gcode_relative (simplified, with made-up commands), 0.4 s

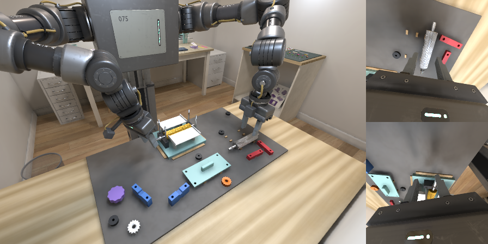R 447 -117 88, -3 31 -95, -92 -37 -9, 40. L 569 252 86, 0 0 -100, 100 4 0, 44. Base. Camera 880 -238 497, -69 41 -59, 50 87 1

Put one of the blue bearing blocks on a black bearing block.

T1 G91 G1 X43.9 Y-26.7 Z2.1 A-6.0 B-5.7 C27.3 S40.2
